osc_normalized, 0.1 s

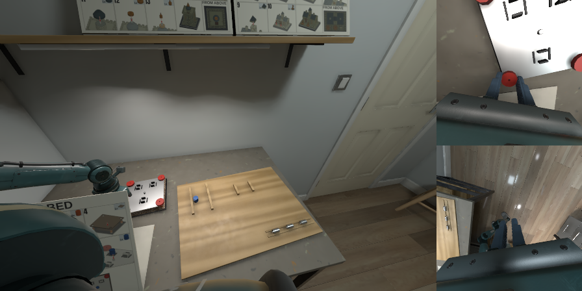R 286 -467 281, 0 -1 -100, -50 -87 1, 12. L 294 497 45, -1 0 -100, 12 -99 0, 31. Base. Camera 112 29 585, 77 27 -58, 33 -94 0

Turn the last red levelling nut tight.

[0.000, 0.000, 0.000, 0.000, 0.000, 0.000, 0.78, 0.000, 0.000, 0.000, 0.000, 0.000, 0.308, 0.17, 0.000, 0.000, 0.000]
